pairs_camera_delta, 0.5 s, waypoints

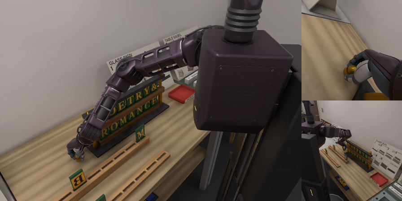R -309 241 881, 1 82 58, -92 -21 32, 19, tips 12 20 105, 20 52 105, 6 52 105, -8 34 51, -17 34 46. Base. Camera 729, -1 -82 -58

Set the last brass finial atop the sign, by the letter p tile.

position x=-36 y=-81 z=-100 rotation rx=-0.4 ry=-26.1 rz=-18.4 grip=-15 thumb thumb_x=+1 thumb_y=+13 thumb_z=-3 index index_x=-1 index_y=-7 index_z=-2 middle middle_x=+0 middle_y=-6 middle_z=-2 ring ring_x=+0 ring_y=+0 ring_z=+0 little little_x=+0 little_y=+0 little_z=+0 | base forward=+0 left=+0 turn_left=+0.0
